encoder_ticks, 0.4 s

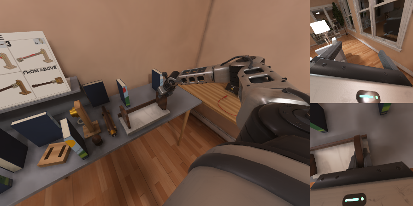R joints 83 70 -107 80 -103 37 27, 538 -480 910, 52 -6 -85, -12 -99 0, 14. L joints 12 5 91 140 34 -71 126, 175 622 1144, 55 83 -7, 74 -52 -43, 110. Torso joints 473. Base. Head -40 40. Camera 105 -55 1355, 58 -50 -64, -65 -76 0
2991,2845,825,2963,874,2464,2353,14,2181,2109,3082,3644,2440,1235,3477,110,473,0,0,2048,1588,2504

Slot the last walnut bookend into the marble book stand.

2985,2841,826,2957,875,2459,2352,0,2181,2109,3082,3644,2440,1235,3477,110,473,0,0,2048,1588,2504
